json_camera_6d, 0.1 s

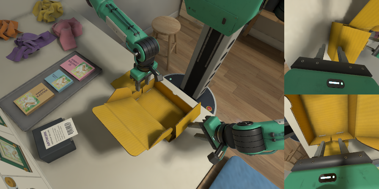R 1 -42 787, -6 56 83, -72 55 -42, 46. L 201 138 674, -44 9 89, -52 -83 -18, 41. Base. Camera 710, 5 -55 -83
{"right": {"position": [0.001, -0.042, 0.787], "rotation": [0.692, 0.619, -0.371, -0.719, 0.550, -0.425], "gripper": 0.046}, "left": {"position": [0.201, 0.138, 0.674], "rotation": [-0.728, 0.546, -0.414, -0.523, -0.833, -0.179], "gripper": 0.041}, "base": [0.000, 0.000, 0.000]}

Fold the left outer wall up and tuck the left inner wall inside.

{"right": {"position": [0.003, -0.035, 0.800], "rotation": [0.694, 0.616, -0.373, -0.718, 0.561, -0.411], "gripper": 0.046}, "left": {"position": [0.179, 0.117, 0.684], "rotation": [-0.730, 0.546, -0.412, -0.522, -0.834, -0.180], "gripper": 0.042}, "base": [0.000, 0.000, 0.000]}
